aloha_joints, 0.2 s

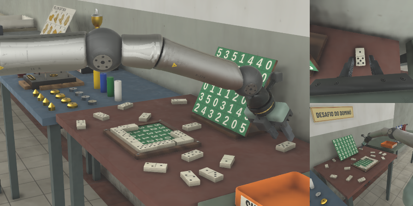R joints 29 80 27 33 -7 34 -44, 858 -267 46, 64 4 -76, 23 -96 14, 39. Torso joints 501. Base. Camera -6 -1122 475, 46 84 -28, 88 -48 0
[0.514, 1.394, 0.467, 0.579, -0.116, 0.586, -0.774, 0.35, 0.501, 0.000, 0.000, 0.000]

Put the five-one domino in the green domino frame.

[0.514, 1.393, 0.466, 0.581, -0.116, 0.582, -0.773, 0.35, 0.501, 0.000, 0.000, 0.000]
